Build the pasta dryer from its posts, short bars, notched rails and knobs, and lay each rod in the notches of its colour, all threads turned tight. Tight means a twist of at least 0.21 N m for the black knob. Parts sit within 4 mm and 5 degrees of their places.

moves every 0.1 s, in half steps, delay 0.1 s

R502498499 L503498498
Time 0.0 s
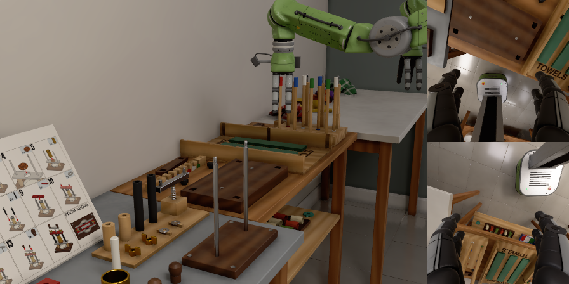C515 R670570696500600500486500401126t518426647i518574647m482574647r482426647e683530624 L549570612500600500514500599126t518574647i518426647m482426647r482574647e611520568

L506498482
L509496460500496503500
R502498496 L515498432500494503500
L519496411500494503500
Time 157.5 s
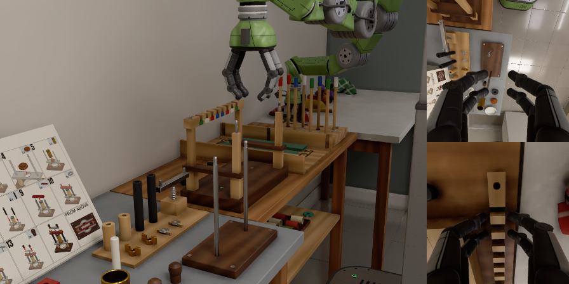C515 R585629799500600500549500587035t519474647i518525647m482526647r482475647e632549740 L521545516501600500591499458034t518525646i518475646m482475646r482525646e569501574

Rt500505500i500494500m500495500r500505500
Rt500505500i500494500m500495500r500505500
Rt500505500i500494500m500495500r500505500
Rt500505500i500494500m500495500r500505500
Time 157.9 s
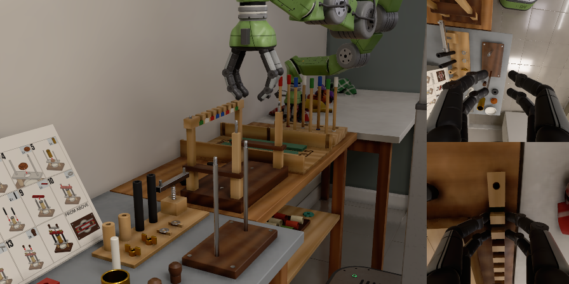C515 R585629799500600500549500587023t519480647i518519647m482521647r482480647e632549740 L521545516501600500591499458034t518525646i518475646m482475646r482525646e569501574

Rt500500499i500499499m500498500r500501500
Rt500512495i500482492m500483493r500517493
Rt500523489i500466482m500468483r500532483
Rt500531483i500457472m500458473r500543473
Ri500458473m500460474r500541474
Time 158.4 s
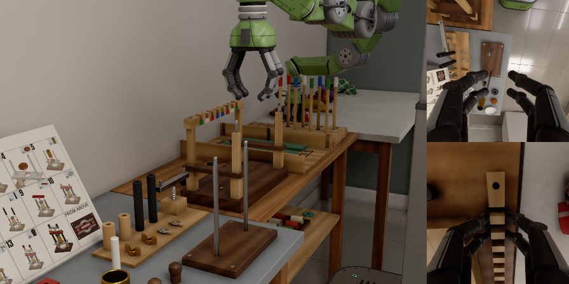C515 R585629799500600500549500587018t519483646i518516646m482517646r482483646e632549740 L521545516501600500591499458034t518525646i518475646m482475646r482525646e569501574

Rm500460475
hold
hold
R503476500
R503450500
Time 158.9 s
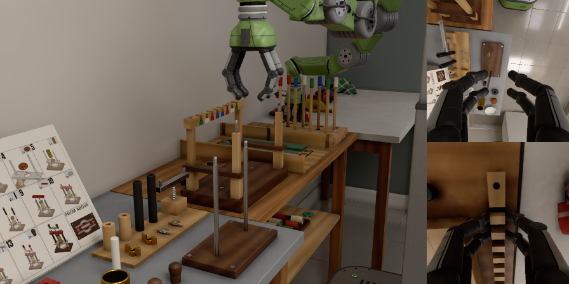C515 R585629799500600500549500587017t519483646i518516646m482517646r482483646e632549740 L521545516501600500591499458034t518525646i518475646m482475646r482525646e569501574

R502426499
R500408497
R497396490
R494392482500500497500
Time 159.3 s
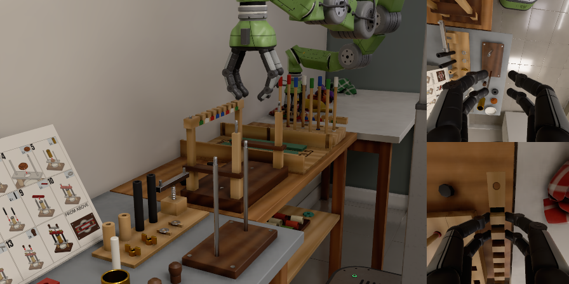C515 R585615799499600501549500587017t519483646i518517646m482517646r482483646e634549738 L521545516501600500591499458034t518525646i518475646m482475646r482525646e569501574

R489392476
R486392473
R484394467
R479398461
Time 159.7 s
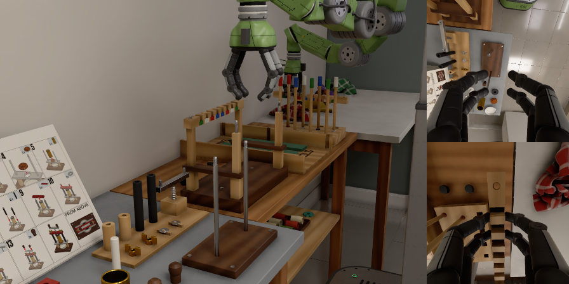C515 R583592794500600502549498587017t519483646i518516646m482517646r482483646e633547736 L521545516501600500591499458034t518525646i518475646m482475646r482525646e569501574

R474402454
R472406448500500497500
R467412439
R458424431
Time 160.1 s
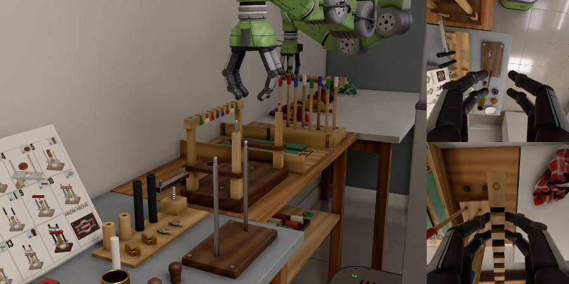C515 R578571784500600502549498587017t519483646i518517646m482517646r482483646e630536734 L521545516501600500591499458034t518525646i518475646m482475646r482525646e569501574

R449440423
R444456419499502498500
R440474415499512498500
R440486412499522498500
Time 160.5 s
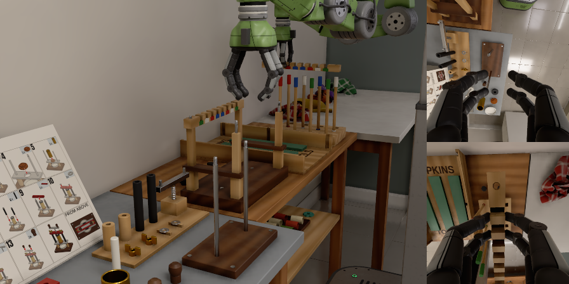C515 R567558769501600503550497587017t519483646i518517646m482517646r482483646e627524728 L521545516500600500591499458034t518525646i518475646m482475646r482525646e569501574

R441496409500526500500
R444502407498528501500
R447506404498532501500
R451508403498532501500
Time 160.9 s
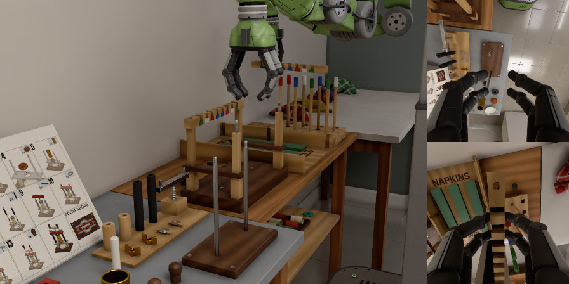C515 R554557749502600503565496576017t519483646i518517646m482517646r482483646e620522722 L521545516501600500591499458034t518525646i518475646m482475646r482525646e569501574

R457504401500534503500
R463498399500534503500
R471492396500536503500
R478488392498536501500
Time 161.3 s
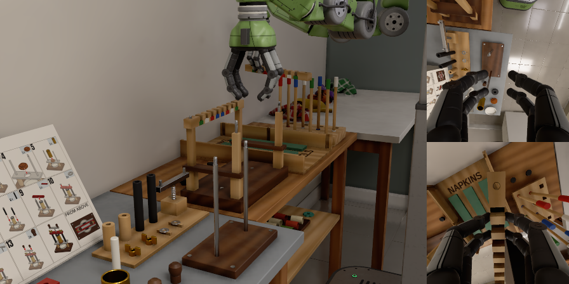C515 R544558728502600503581496558017t519483646i518517646m482517646r482483646e614523715 L521545516501600500591499458034t518525646i518475646m482475646r482525646e569501574

R485484392498538501500
R491484392498538501500
R497486393498538501500
R498488392498536501500
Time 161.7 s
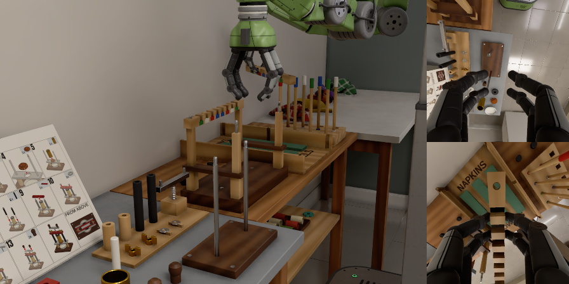C515 R540556705502600503594497534017t519483646i518517646m482517646r482483646e611520706 L521545516501600500591499458034t518525646i518475646m482475646r482525646e569501574

R498494392498536501500
R497496390497538502500
R497500390497538502500
R498504392498536501500
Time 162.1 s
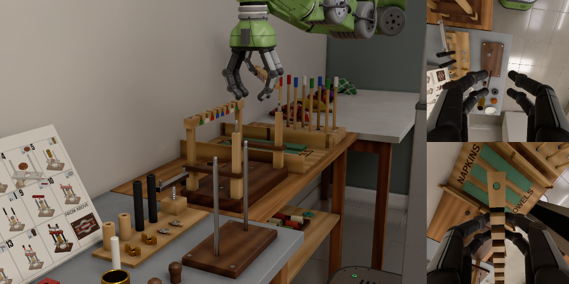C515 R538555682502600502600498508017t519483646i518517646m482517646r482483646e608518697 L521545516500600500591499458034t518525646i518475646m482475646r482525646e569501574

R498508392498536501500
R498508392497534502500
R498510392497534502500
R497512393497532502500 L504498502
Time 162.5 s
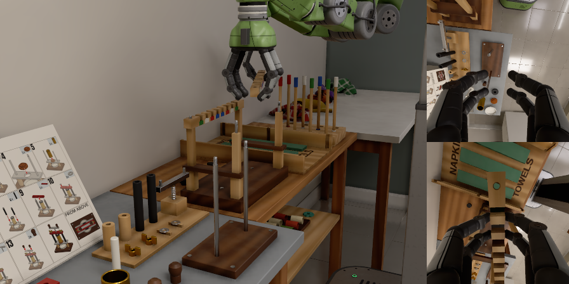C515 R537557658502600502598498482017t519483646i518517646m482517646r482483646e603520686 L521545516500600500591499458034t518525646i518475646m482475646r482525646e569501574

R495512394498530504500
R496514398498528504500
R499514412497524502500
R498512430497520502500
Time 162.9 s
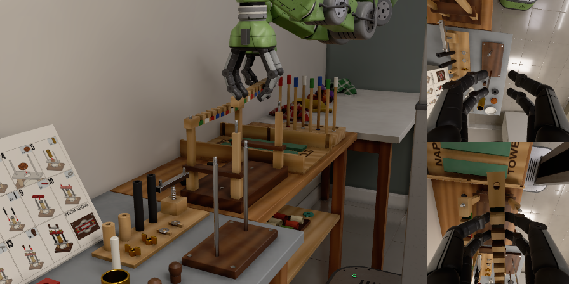C515 R536560638501600502593499463017t519484645i518517646m482517646r482483646e598520673 L521545516500600499591499458034t518525646i518475646m482475646r482525646e569501574

R498512456497512502500t500529485m500459474
R501514479497506502500
R502508496
R503502500
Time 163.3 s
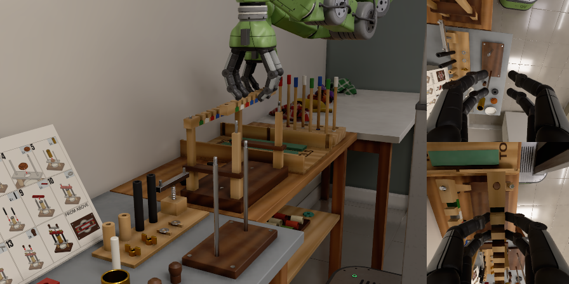C515 R535563624501600501587500452017t519483646i518517646m482517646r482483646e597517667 L521545516500600500591499458034t518525646i518475646m482475646r482525646e569501575

hold
R504498502498500501500
hold
Re500470500
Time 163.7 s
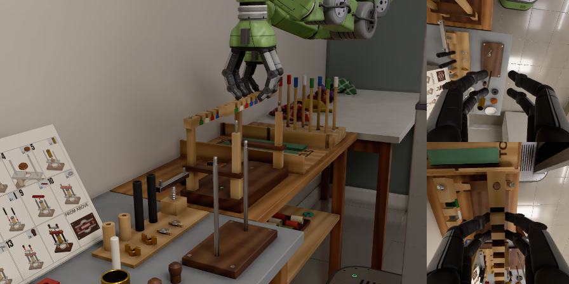C515 R535564624500600500587500451017t519483646i518516646m482517646r482483646e597517667 L521545516501600500591499458034t518525646i518475646m482475646r482525646e569501574

hold
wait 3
R505496503
hold
hold
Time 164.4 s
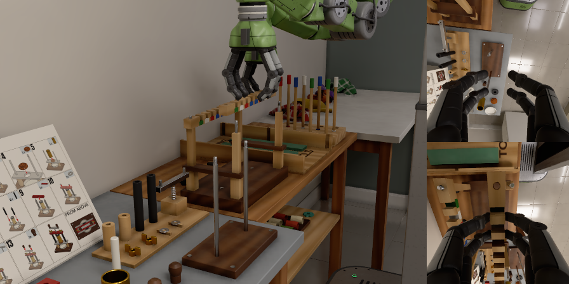C515 R535564624500600500587500451017t519483646i518516646m482517646r482483646e597517667 L521545516501600500591499458034t518525646i518475646m482475646r482525646e569501574

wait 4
R513496497501500502500
R521496491502500503500
R528496488505500506500
R530496486507500505500
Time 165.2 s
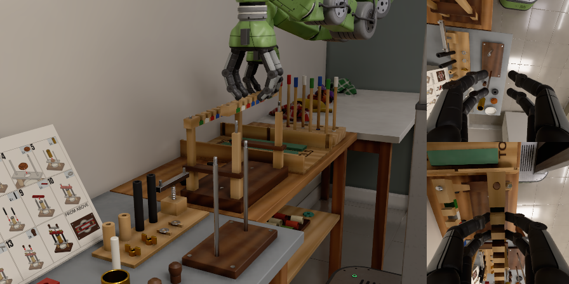C515 R536564623500600501587501451017t519483646i518516646m482517646r482483646e598519667 L521545516501600500591499458034t518525646i518475646m482475646r482525646e569501574

R527498489505500503500
R521496491502500503500
R512500496501500502500
R507504499
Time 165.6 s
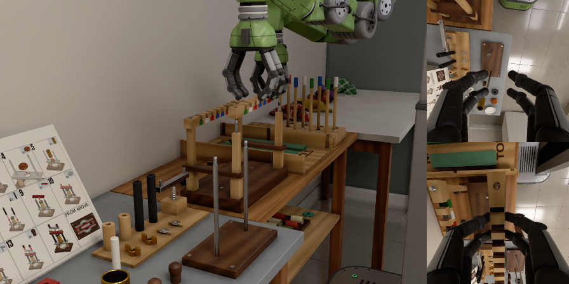C515 R541564620496600505587506451017t519483646i518516646m482517646r482483646e602521664 L521545516500600500591499458034t518525646i518475646m482475646r482525646e569501574

R506506501
R506508501
R504508502
R504510502
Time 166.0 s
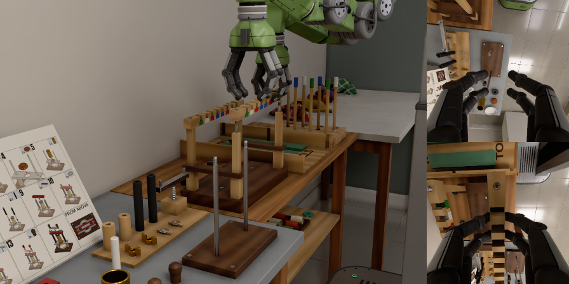C515 R541565620497600505587506451017t519483646i518516646m482517646r482483646e602521664 L521545516501600500591499458034t518525646i518475646m482475646r482525646e569501574

R504510502
R503510500
R504510499
R506510501
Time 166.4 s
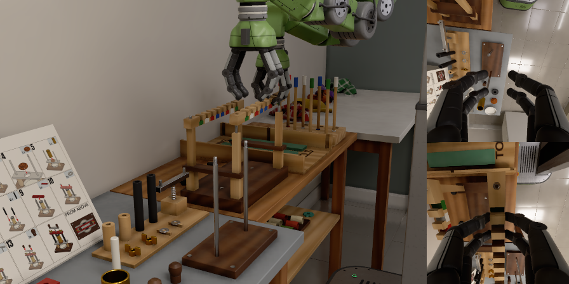C515 R541568620497600505587506451017t519483646i518516646m482517646r482483646e603522664 L521545516500600500591499458034t518525646i518475646m482475646r482525646e569501574

R506506501
hold
hold
hold
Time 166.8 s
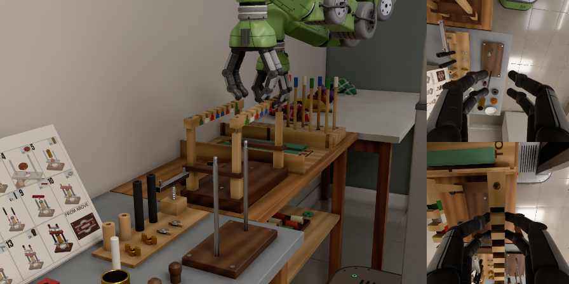C515 R542570620497600505587506451017t519484646i518517646m482517646r482483646e603523665 L521545516501600500591499458034t518525646i518475646m482475646r482525646e569501574

R504502502
R504508502
R504512502
R502512503497500500500
R501512504493500498500
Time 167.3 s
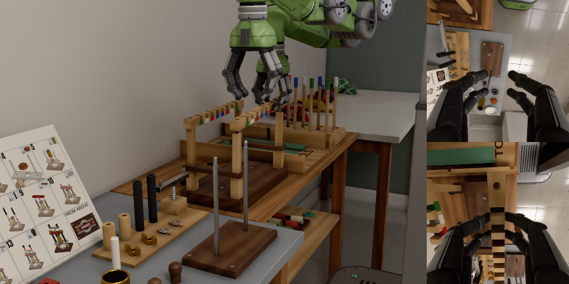C515 R542572620497600505587506451017t519483646i518516646m482517646r482483646e603523665 L521545516501600500591499458034t518525646i518475646m482475646r482525646e569501574

R501512507492500496500
R502510506492500496500
R501508504493500495500
hold
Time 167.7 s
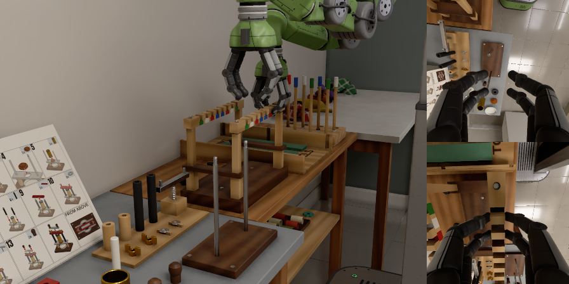C515 R541575620499600501587501451017t519483646i518516646m482517646r482483646e603524667 L521545516501600500591499458034t518525646i518475646m482475646r482525646e569501574

hold
R504498502498500501500
hold
hold
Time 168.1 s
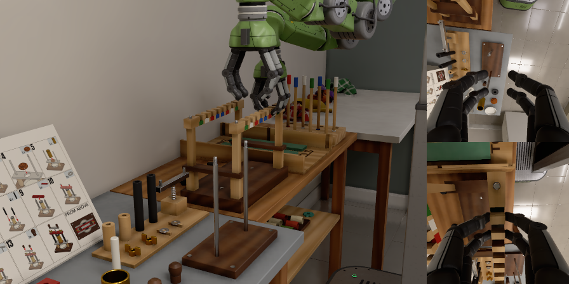C515 R541576620501600499587499451017t519483646i518517646m482517646r482483646e602524667 L521545516501600500591499458034t518525646i518475646m482475646r482525646e569501574

Rt500522490i500466482m500467482r500533482
Rt500508498i500487496m500488496r500512496
Rt500499500i500500501m500501500r500499500
Rt500499500i500501500
Rt500499499i500501499m500501499r500499499
Rt500499499i500502499m500501499r500499499
Rt500495500i500506500m500505500r500495500
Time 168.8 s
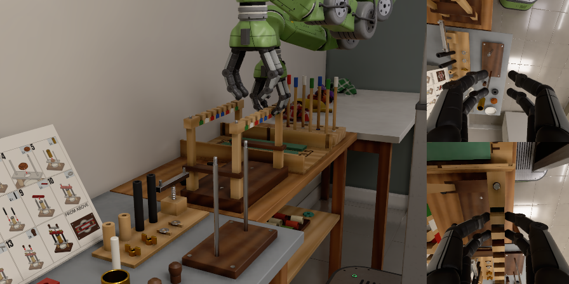C515 R541576620501600499587499451022t519481646i518519647m482519646r482481646e602525667 L521545516501600500591499458034t518525646i518475646m482475646r482525646e569501574

Rt500494501i500507500m500506501r500494501
Rt500496501i500504500
hold
hold
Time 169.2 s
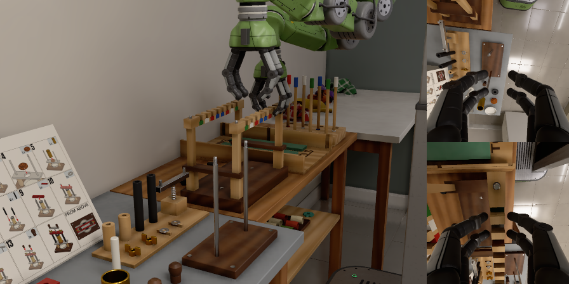C515 R541576620501600499587499451033t519475646i518525647m482524647r482476647e602525667 L521545516501600500591499458034t518525646i518475646m482475646r482525646e569501574

hold
R503478500
R504462502
R506460513
R508470529m500499500r500501500
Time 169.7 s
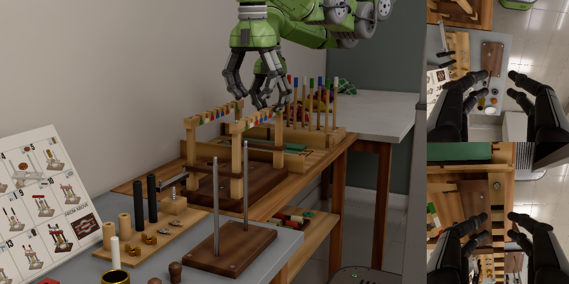C515 R541572620500600499587499451034t519475647i518525647m482525647r482475647e602524667 L521545516501600500591499458034t518525646i518475646m482475646r482525646e569501574

R513476551502498499500
R516478574
R518480593502498499500
R518484603502498499500t500501500i500499500m500499500r500501500
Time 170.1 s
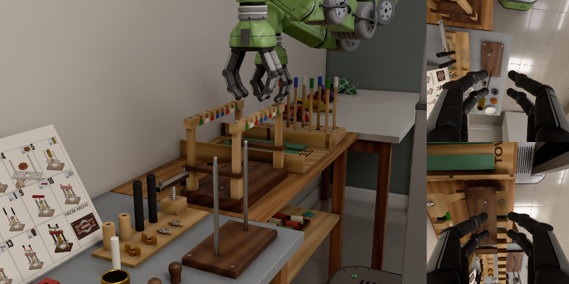C515 R543566630500600499588499452034t519475647i518525647m482524647r482476647e604528672 L521545516501600500591499458034t518525646i518475646m482475646r482525646e569501574

R516496607502496499500
R512508608
R508526606503496498500
R504538602
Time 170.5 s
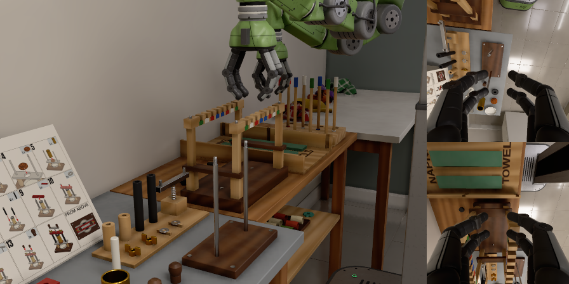C515 R546565652500600499589499454032t519476647i518524647m482524647r482476647e610531685 L521545516501600500591499458034t518525646i518475646m482475646r482525646e569501574

R501548598502496499500
R500550597
R502552596
R502552596i500499500m500499500r500501500
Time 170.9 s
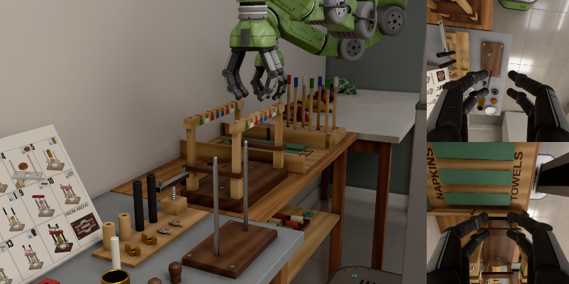C515 R546575673501600499590498456032t519476647i518524647m482523647r482476647e614538695 L521545516501600500591499458034t518525646i518475646m482475646r482525646e569501574

R501554594501498502500t500501500
R498556591
R497552584
R497546577i500499500m500499500r500501500
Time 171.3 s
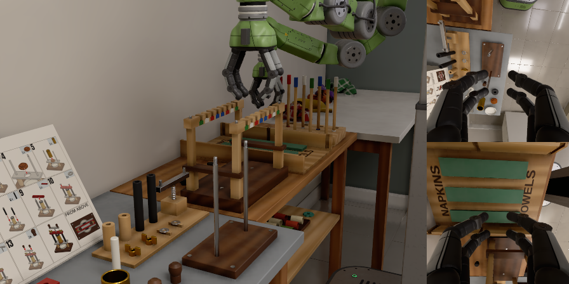C515 R545586693501600499590499457030t519477647i518523647m482523647r482477647e618544703 L521545516500600500591499458034t518525646i518475646m482475646r482525646e569501574

R497538561m500499500
R499528544m500501500
R500514523m500501500
Rr500499500e507470499
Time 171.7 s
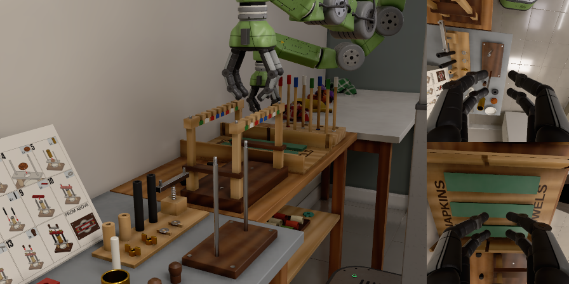C515 R544595706501600499590499457029t519477646i518522646m482522647r482478647e619547708 L521545516501600500591499458034t518525646i518475646m482475646r482525646e569501574

R503498500e507470499
R503498500501500502500
hold
B499499500
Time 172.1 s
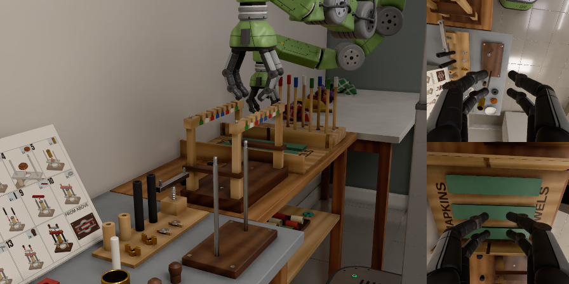C515 R544596707501600500590499457029t519477646i518522646m482523647r482477647e620547708 L521545516500600500591499458034t518525646i518475646m482475646r482525646e569501574

B493493501
B483482501
B475473502
R517494505 B474471502
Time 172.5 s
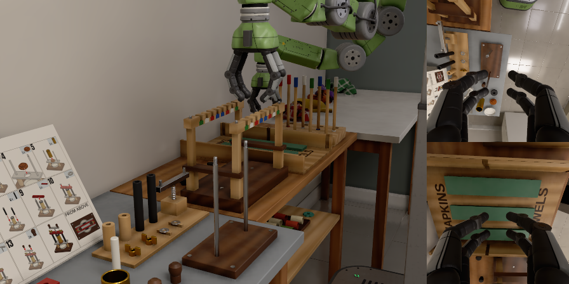C515 R546596707501600500590499457029t519477646i518522646m482523647r482477647e624547709 L523546517501600500591499458034t518525646i518475646m482475646r482525646e573501575

B480478502
hold
hold
hold
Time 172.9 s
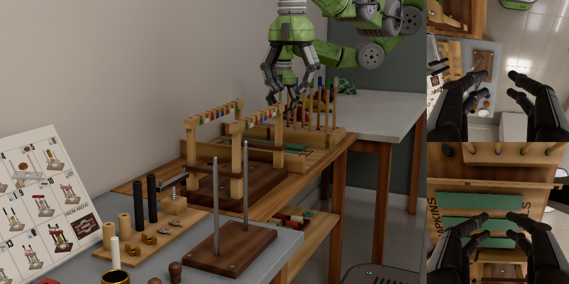C515 R563594712499600500590501457029t519477646i518522646m482523647r482477647e636547713 L542542522499600499591500459034t518525646i518475646m482475646r482525646e585501579

hold
hold
hold
hold
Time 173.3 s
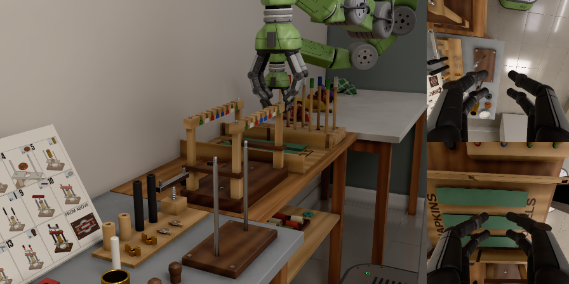C515 R557596710501600501590499457029t519477646i518522646m482523647r482477647e634547712 L534547520501600500591499459034t518525646i518475646m482475646r482525646e584501578

hold
hold
hold
R496498498
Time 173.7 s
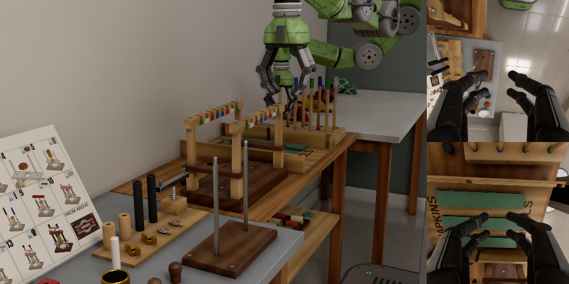C515 R560595711500600500590500457029t519477646i518522646m482523647r482477647e635547713 L538544521500600499591500459034t518525646i518475646m482475646r482525646e585501579

R501482502
R507466502 L510494503
R507462502
R507468502
